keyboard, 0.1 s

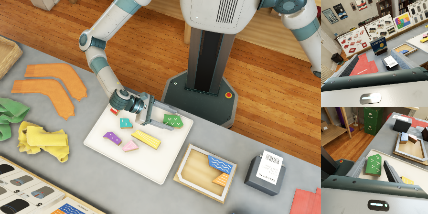R 4 1081 453, 81 57 -13, -16 0 -99, 72. L 550 773 314, -57 33 -75, -74 19 65, 128. Base. Camera 1115, -4 90 43, 100 4 0

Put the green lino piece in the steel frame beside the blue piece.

R> x27
